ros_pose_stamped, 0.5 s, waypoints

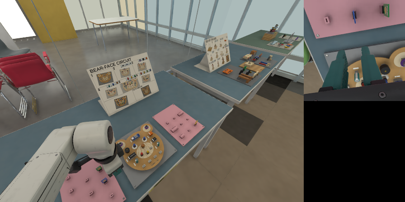R 722 146 92, 0 -1 -100, 100 1 0, 25. Base. Camera 507 143 584, 57 -47 -67, -63 -78 0
pose: {position: {x: 0.7224, y: 0.1461, z: 0.0918}, orientation: {x: 0.705, y: 0.709, z: -0.003, w: 0.002}}
gripper: {position: 0.0254}
base: {forward: 0.0000, left: 0.0000, turn_left: 0.000}

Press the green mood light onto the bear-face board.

pose: {position: {x: 0.7298, y: 0.2717, z: 0.0826}, orientation: {x: 0.705, y: 0.709, z: -0.002, w: 0.002}}
